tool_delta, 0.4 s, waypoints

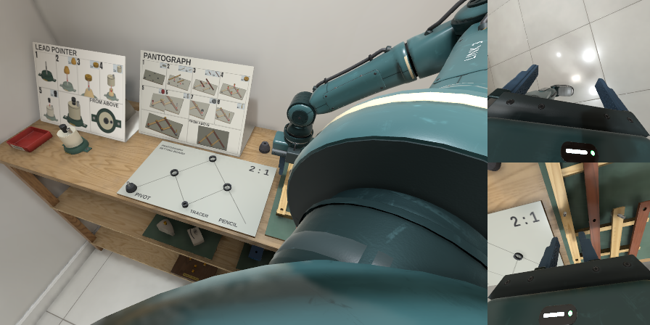R 132 500 439, 0 100 -1, 95 0 -31, 37. L -296 879 -157, -8 82 -56, -65 39 66, 110. Base. Head -48 46. Camera 1426, 0 72 69, 100 0 0

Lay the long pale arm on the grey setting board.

R507500551500501499500 L500500500 B500500500
